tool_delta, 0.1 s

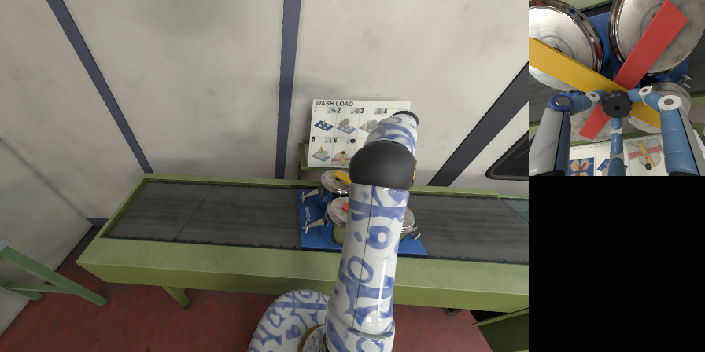R 387 510 497, 0 100 1, -69 0 73, 36, tips 0 -26 145, 23 13 145, -22 13 145. Base. Camera 705, 0 68 74, 100 0 0

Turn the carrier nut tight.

R500501499500501555485t500525487i468482479m531482479 B500500500
